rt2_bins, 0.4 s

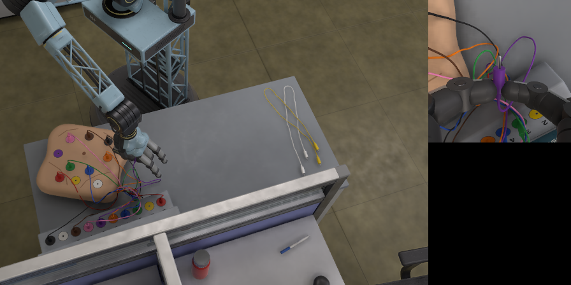R 477 510 177, 0 10 -99, -42 90 10, 4, tips 0 -15 157, 30 95 176, 0 12 160, -30 95 176. Base. Camera 952 1186 1811, -39 -28 -88, -67 74 6

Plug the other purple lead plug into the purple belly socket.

0 174 67 141 147 102 198 255 128 128 128 128 128 128 128 128 128 128 128 128 128 128 128
